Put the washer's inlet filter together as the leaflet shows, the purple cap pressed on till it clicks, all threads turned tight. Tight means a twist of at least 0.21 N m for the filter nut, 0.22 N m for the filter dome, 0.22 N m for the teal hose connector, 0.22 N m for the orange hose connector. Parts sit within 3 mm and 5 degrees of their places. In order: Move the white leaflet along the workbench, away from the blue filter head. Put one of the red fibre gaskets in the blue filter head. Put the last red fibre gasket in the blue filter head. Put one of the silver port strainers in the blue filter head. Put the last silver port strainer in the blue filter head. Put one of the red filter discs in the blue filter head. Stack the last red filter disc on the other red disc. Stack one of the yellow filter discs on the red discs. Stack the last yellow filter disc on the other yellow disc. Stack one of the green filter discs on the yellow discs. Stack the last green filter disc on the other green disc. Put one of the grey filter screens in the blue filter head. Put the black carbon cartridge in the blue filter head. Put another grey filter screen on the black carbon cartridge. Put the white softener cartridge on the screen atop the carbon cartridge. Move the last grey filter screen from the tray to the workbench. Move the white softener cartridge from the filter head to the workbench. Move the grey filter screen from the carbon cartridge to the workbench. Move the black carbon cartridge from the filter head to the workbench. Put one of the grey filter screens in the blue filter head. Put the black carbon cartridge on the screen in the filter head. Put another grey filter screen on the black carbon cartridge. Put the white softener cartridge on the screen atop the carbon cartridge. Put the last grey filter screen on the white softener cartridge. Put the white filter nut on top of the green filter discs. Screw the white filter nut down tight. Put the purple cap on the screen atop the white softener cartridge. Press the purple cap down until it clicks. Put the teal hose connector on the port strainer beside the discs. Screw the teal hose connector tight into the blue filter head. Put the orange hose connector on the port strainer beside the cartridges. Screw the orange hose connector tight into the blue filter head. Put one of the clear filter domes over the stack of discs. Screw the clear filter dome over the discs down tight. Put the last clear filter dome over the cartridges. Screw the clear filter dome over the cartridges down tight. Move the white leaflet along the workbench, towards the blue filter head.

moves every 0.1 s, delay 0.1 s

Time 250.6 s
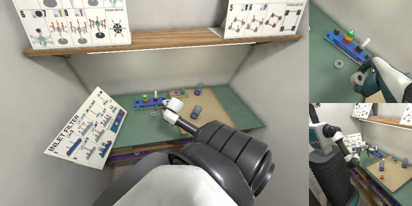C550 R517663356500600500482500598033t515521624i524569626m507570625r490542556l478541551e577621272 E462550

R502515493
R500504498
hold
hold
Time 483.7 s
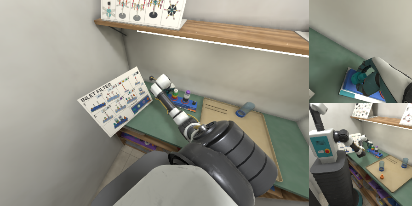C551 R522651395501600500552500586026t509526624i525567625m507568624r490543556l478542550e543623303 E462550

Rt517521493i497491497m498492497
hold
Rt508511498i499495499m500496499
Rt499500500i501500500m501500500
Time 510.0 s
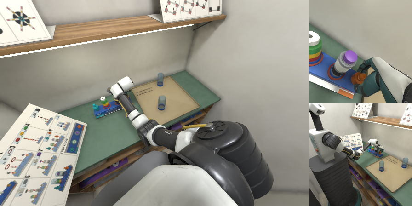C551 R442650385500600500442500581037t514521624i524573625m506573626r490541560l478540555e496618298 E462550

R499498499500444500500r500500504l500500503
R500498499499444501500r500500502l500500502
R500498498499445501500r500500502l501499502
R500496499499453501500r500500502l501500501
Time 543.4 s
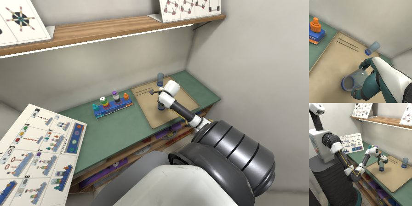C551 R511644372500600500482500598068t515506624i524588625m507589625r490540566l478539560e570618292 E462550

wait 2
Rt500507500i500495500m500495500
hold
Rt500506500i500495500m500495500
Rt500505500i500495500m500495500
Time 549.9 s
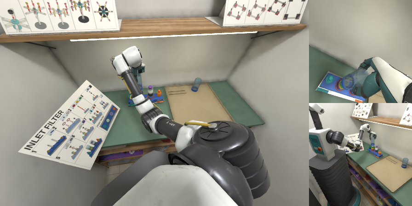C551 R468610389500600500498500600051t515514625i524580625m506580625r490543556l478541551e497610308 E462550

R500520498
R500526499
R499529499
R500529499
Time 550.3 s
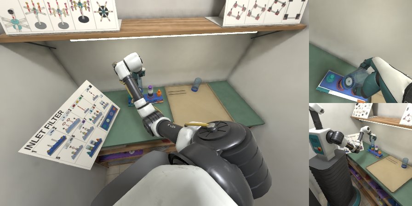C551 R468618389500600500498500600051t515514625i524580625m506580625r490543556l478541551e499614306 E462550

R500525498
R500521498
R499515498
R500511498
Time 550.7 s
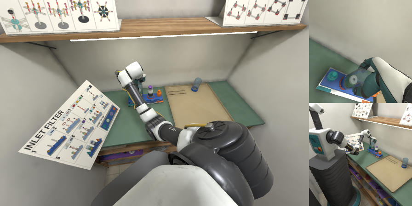C551 R468629389500600500498500600051t515514625i524580625m506580625r490543556l478541551e501618302 E462550

R500505499
hold
hold
R501500499500518500500
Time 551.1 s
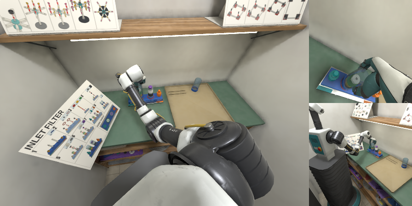C551 R468632389500600500498500600051t515514625i524580625m507580625r490543556l478541551e502619301 E462550

R501500499500535500500
R500500499500545499500
R500500499500547499500
R501500498500548499500
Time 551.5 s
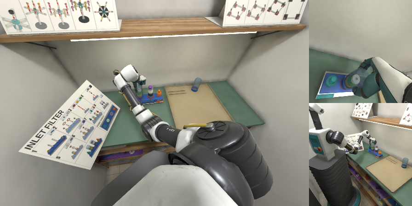C551 R468632389499600500541500591051t515514625i524579625m507579625r490543556l478541551e493613302 E462550

R501499498500547499500
R501499498500548499500
R501499498500544499500
R502499498500530499500
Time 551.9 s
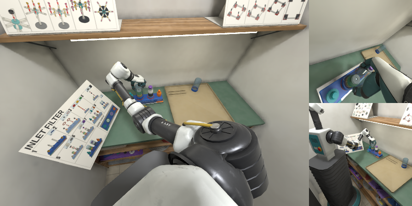C551 R468632389500600500583500556051t515514625i524579625m507579625r490543556l478541551e487604308 E462550

hold
R502499498500503500500
Rt502515498i499494500
hold
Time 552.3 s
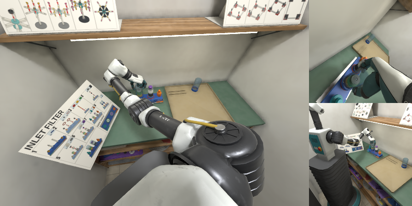C551 R468632389500600500595500532051t515513625i524579625m507579625r490543556l478541551e484597311 E462550

Rt501508500i500497500m500498500
R501499498500498500500t499500500i500500499m500501500
R500497499500496500500t499498500i500502500m500503500
R499494500500494499500t499497500i500505500m500505500
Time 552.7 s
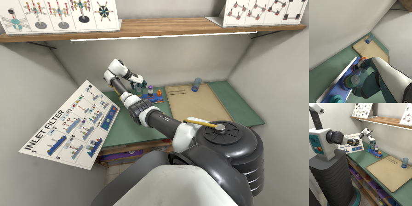C551 R468632389500600500594500533053t516511625i524579625m507580625r490543556l478541551e484598311 E462550

R498491500500484499500t499495500i500507500m500506500r500499502l500499501
R498493499500467500500i500505500r500496504l500498505
R499497498500453501500t500498500r500499505l500499504
R500498498500446500500m500501500r500499503l500499503
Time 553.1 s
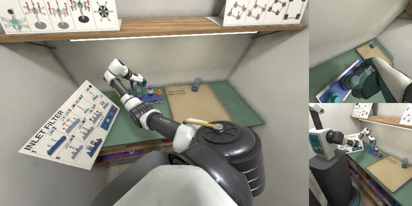C551 R468630389500600500585500553063t515507625i524586625m507585625r490542558l478540552e486602308 E462550

R501498498501445500500r500501504l501499504
R501498499501444500500r500500504l501499504
R500498499500443500500
R500498499500443500500r500500502
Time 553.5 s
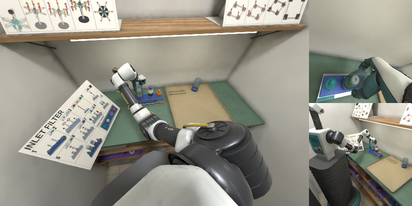C551 R468630389500600500527500596065t515507625i524586625m507586625r490541563l479539558e496616301 E462550

R500498498500444500500l500500501
R500498498500444501500r500499501
R499498499500444501500r500499501
R500498499500444501500
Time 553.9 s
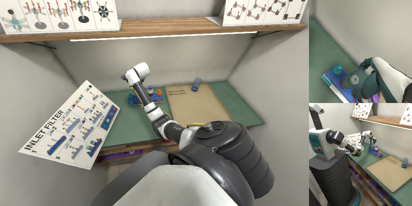C551 R468630389501600500444500583065t515507625i524586625m507586625r490541565l479539559e515618308 E462550

R500498499499443501500
R500498498499444501500
R500497499499444501500
R500497499499445501500
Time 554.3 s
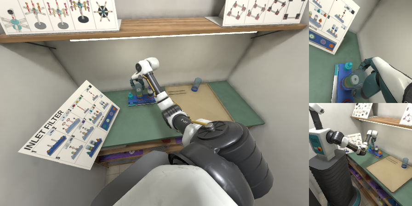C551 R467631389500600501402500522065t515507625i524586625m507586625r490540566l479539560e521609320 E462550

R500497498499453501500
R500497498500473501500
R500497497500489500500
hold
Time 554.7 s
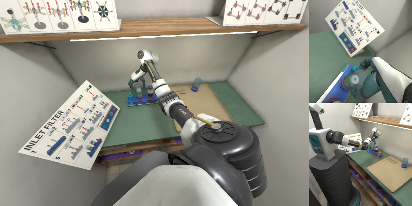C551 R468630389499600500405499470065t515507625i524586625m507586625r490540566l479539560e516599326 E462550

R500498498
hold
Rt500501499i500496500m500496500
Rt500503499i500495500m500495500
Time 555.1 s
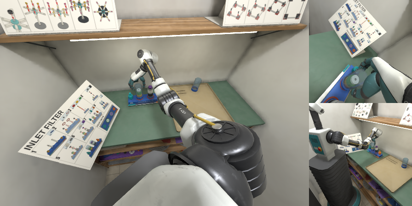C551 R467630389500600500405500469064t515507625i524586625m507586625r490540566l479539560e515598327 E462550

Rt500504500i500495500m500495500
Rt500505500i500495500m500495500
Rt500505500i500495500m500495500
Rt500504500i500495500m500495500
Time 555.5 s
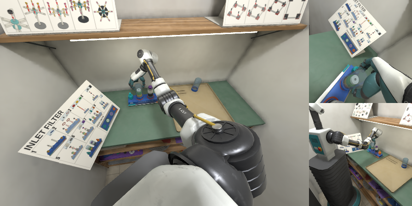C551 R467630389500600500405500470055t515511624i524581625m507580625r490540566l479539560e515598326 E462550

Rt500503500i500499500m500499500
Rt500508500i499497500m500497499r500500498l500501498
R501498498500502500500t501513499i499495500m500495499r500500497l501500497
R501498499500517500500i499494499l501501497
R500499499500537500500t501514498i500492499m500492498r500500497l501501497
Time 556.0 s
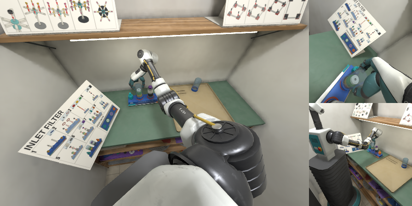C551 R468630389500600500404500472051t515513624i524579626m507579625r490540563l479539557e515599326 E462550

R500499498500551500500r500500497
R500498498501556500500l500500498
R500498498501558500500i499492499r500500497l500500498
R499498498500558500500
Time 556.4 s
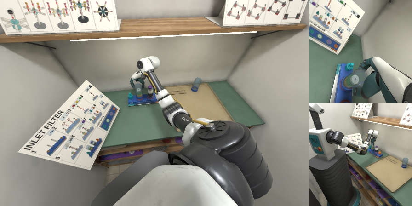C551 R467630389500600500407500537050t514513624i524579625m507579625r490540560l479540554e522611318 E462550

R499498498500558500500t502513499r500501497l500501498
R499498499500558499500
R499498499501559499500
R499498498500559499500t503514499m499493499r499501499l500501499
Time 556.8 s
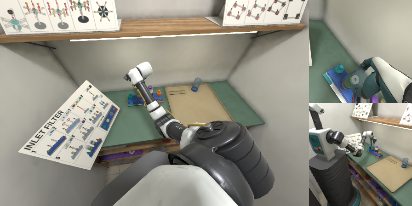C551 R468630389499600499460500592051t514513624i524578625m507578625r491541557l479541552e512619306 E462550

R499498498500558499500
R499498498500558499500
R498498499500558498500r500502499
R498498499500558498500
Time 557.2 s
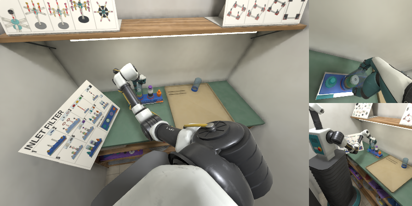C551 R468630389499600500537501593050t515512625i524578625m506578625r490542557l478542551e496616302 E462550

R498498499500556499500
R498497499501553499500
R499497499500542499500
R499497499500524499500
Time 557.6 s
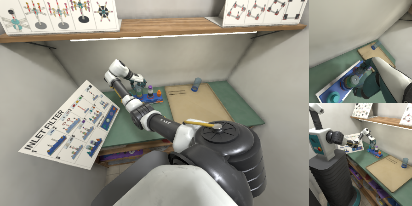C551 R468630389500600500590500544050t513513625i524578625m506578625r490543556l478542551e485602309 E462550

hold
Rt505515498
hold
Rt504512499i499494500m500494499
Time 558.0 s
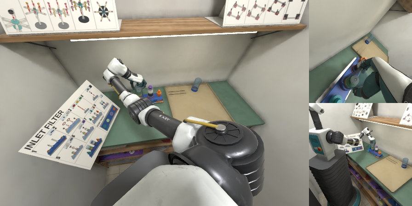C551 R468631389501600500595499532050t514513624i524578625m506578625r490543556l478542551e483596312 E462550

R499497499500499500500t501504500i500498500m500498500
R499497500500498500500t499499500i500501500m500501500
R499498500500496500500t499497500i500503500m500503500
R499499499500492500500t500495500i500504500m500505500
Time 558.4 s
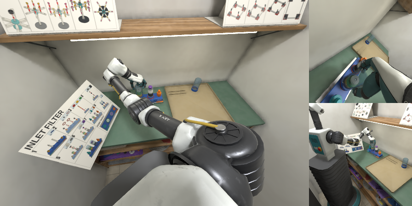C551 R468630389500600500594500534054t513511624i524580626m506580626r490543556l478542551e483596312 E462550

R499499498500477500500t501494500i500507500m500508500r500500503l500500502
R500499498500460501500t501497500i500505500m500505500r500497506l501498505
R501498498500448500500t501499500r500499504l500499503
R501498498500445500500r500498505l501498505
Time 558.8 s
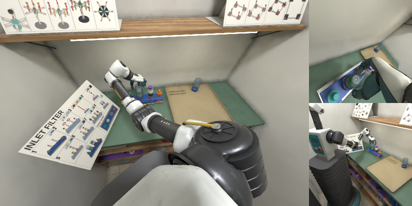C551 R468631389500600500576501566065t514506624i524586626m506587626r490541560l479541555e487604307 E462550

R500498498500444500500r500499505
R500498499500444500500m501500500r500498503
R500498499501444500500r500500502l500500502
R500498499501444500500
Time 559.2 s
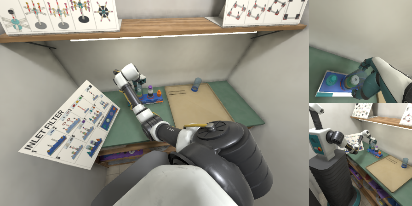C551 R468631389500600500500500600065t514507624i523586626m506587626r490540565l479539559e501618302 E462550

R500498498500444501500
R500498498500444501500
R499499498500443501500
R499498499499443500500
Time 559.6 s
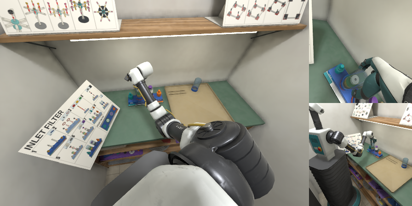C551 R467631389501600501431500573065t514507624i523586626m507587626r490540566l479539560e517618309 E462550

R500498499499443500500
R500498499499444501500
R501498499499445501500
R500497499499446501500
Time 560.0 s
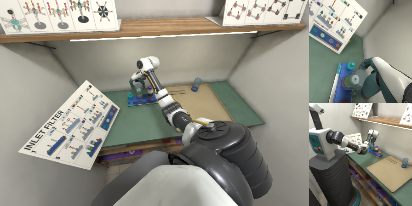C551 R467631389501600501400501506065t514507624i523586626m507587626r490540566l479539560e520607321 E462550

R500496498499460501500
R499496497499480501500
hold
hold
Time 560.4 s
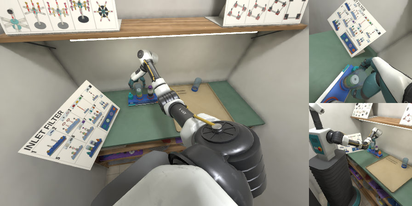C551 R468631389500600500405500470065t514507624i523586626m507587626r490540566l479539560e516599326 E462550

hold
Rt501505500i500496500m500495500
hold
Ri500496500m500495500
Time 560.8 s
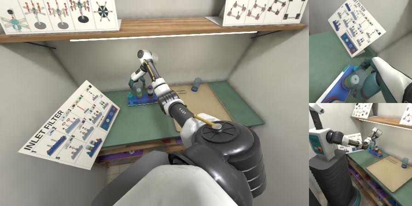C551 R467631389500600500405499470058t515510624i523583626m507583626r490540566l479539560e515599326 E462550

Rt500504500i500495500m500494500
Rt500504500m500494500
Rt500499500i500495500m500494500
Rt500502500i500499500m500498499
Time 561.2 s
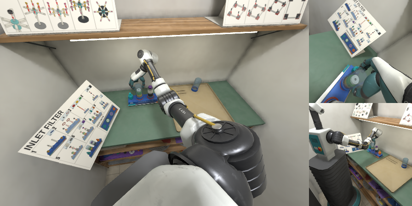C551 R467630389500600500405499470053t515512625i524580626m507579626r490540566l479539560e515599326 E462550

Rt500508499i500498499m500496498r500500499l500500499
Rt501514499i500496499m500495498r500500497l501500497
Rt501514498i500495499m500493498
R500498499501506500500t501514499i499493500m499492499r500500497l501500497
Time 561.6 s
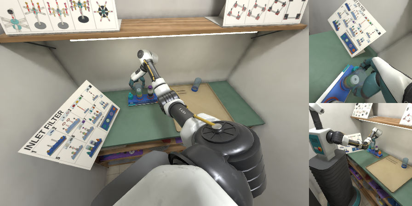C551 R467631389500600500405500470051t515513624i524579625m507579625r490540564l479539558e515599326 E462550

R500498499501525500500r500500497l500500498
R500498499500543499500m500491498l500500498
R501499498500554500500m500492498r500500497l500500498
R500499498500557500500
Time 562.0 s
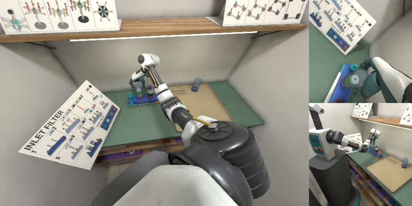C551 R468630389500600500400501508051t515513625i523579626m506578626r490540561l479539555e520606322 E462550

R500499498500558500500r500501497l500501498
R499499498500558500500
R499499498501558500500
R499498498500558499500r499501499l500501498
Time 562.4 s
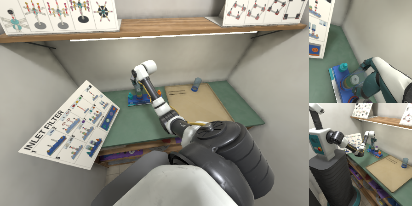C551 R468631389499600500435500576051t515513625i523579626m506578625r490541558l479540553e518617310 E462550

R499498499500558499500
R499498499500558499500
R499498499500558499500i500494499r500501499
R499498499500558499500
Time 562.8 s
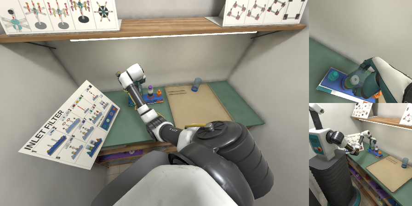C551 R468631389499600500516500599051t514512625i523578626m506578625r490542557l478541551e499617302 E462550

R498498499500558498500
R498498499499557498500
R498498499499554499500
R499497499500551499500t505515498r500501500l500501500
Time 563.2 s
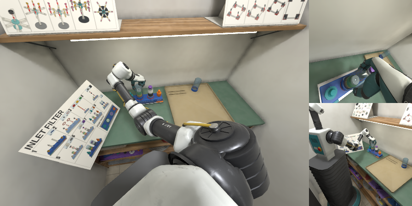C551 R468631389500600500574500567051t513512625i524578625m506578625r490542556l478541551e489608305 E462550

R499497498500536499500
R499497498500517499500
R499497499
hold
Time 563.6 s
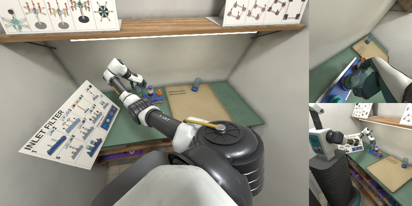C551 R468631389501600501595499531051t513513624i524578625m506578625r490543556l478542551e483596312 E462550

hold
R499497500499499501500t503508499i499496499m500495499
R499497500499497501500t500501500i500499500m500499500
R499498500500495500500t500498500i500502500m500502500
R499498499500490500500t500497500i500504500m500504500
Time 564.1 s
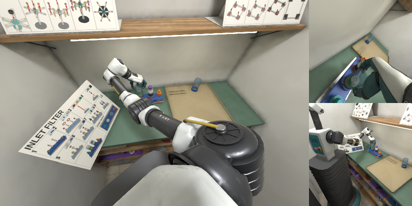C551 R468631389500600500594500533053t513511624i523579625m506579626r490543556l478542551e484597312 E462550

R499499498499475500500t501494500i500508500m500508500r500499501l500499501
R500499498499459500500t501495500i500506500r500500503l500500503
R501499498500449500500t501498500r500498506l500499504
R501498498500445500500m500501500r500499503l501498506
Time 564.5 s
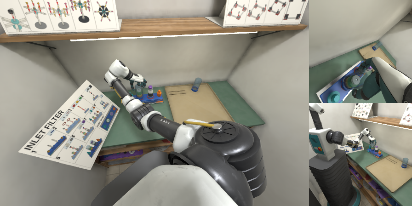C551 R468631389500600499574500567065t514506624i523586625m506586626r490542558l478542553e489608305 E462550

R500498498500444500500t501501500r500497504
R500498498501443500500r500498503l500500502
R500498499501443500500r500499503l500500502
R500498499500444500500r500500502
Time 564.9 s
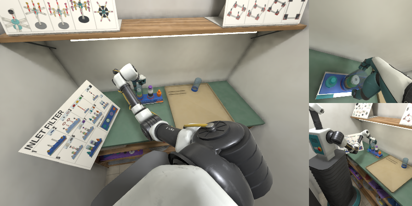C551 R468631389500600500508500600065t515507624i523586625m506587626r490539564l478540558e502618302 E462550

R500498499500444501500
R500498498500444501500r500501501
R500498498499443501500r500501501l501499501
R499498498499443500500
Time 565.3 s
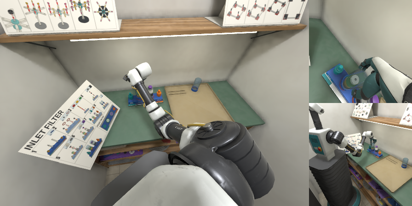C551 R468631389501600501445500583065t515507624i523586625m506587626r490540565l478540559e514619307 E462550

R500498499499444501500
R500498499499444501500
R500497499499445501500
R500497498499447501500
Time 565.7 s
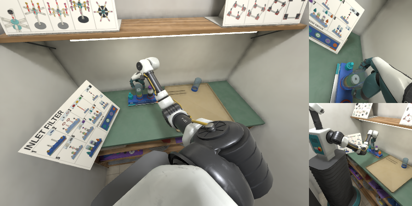C551 R467631389501600501401501513065t515507624i523586625m506587626r490540566l479539560e520607321 E462550

R500497498499462501500
R500497498500482501500
hold
R501497498500500500500
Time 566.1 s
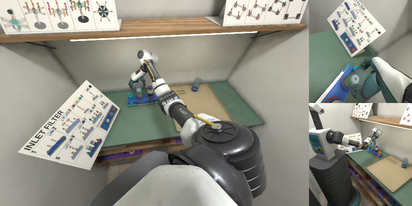C551 R468631389500600500405500470065t515507624i523586625m506587626r490540566l479539560e516599326 E462550

hold
hold
Rt500506500i500495500m500495500
hold
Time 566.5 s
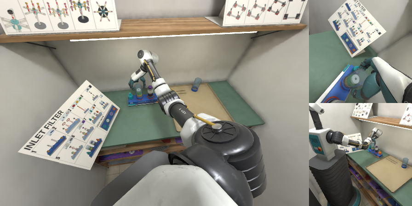C551 R468631389500600500405500470064t515507624i523586625m506587626r490540566l479539560e515599326 E462550

Rt500505500i500495500m500495499
Rt500504500i500495500m500495499
Rt500504500i500495500m500495500
Rt500499500i501500500m501500500
Rt500505500i500498500m500499500l500500499
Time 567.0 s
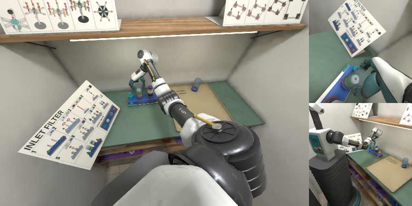C551 R468631389500600500405500470053t515512624i524580625m506580625r490540566l479539560e515599326 E462550

Rt501510499i499496500m500497499r500500497l500500497
Rt501514499i499494500m500494499l501500497
Rt501512499r500500497
R499499498500508500500t501513499i500492499m500493499r500500497l501501497
R500499498500527499500
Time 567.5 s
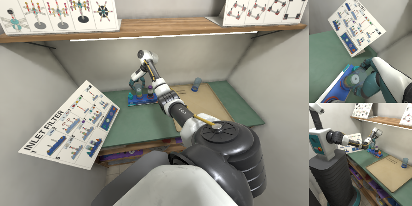C551 R468631389500600500404500471051t515514624i524580626m506580625r490540563l479539557e516599326 E462550

R500499498500544499500r500500497l500500498
R500499498500554500500t501514498i499493499r500500497l500500498
R500499498501557500500
R499499498501558500500t502514498r500501498l500501498
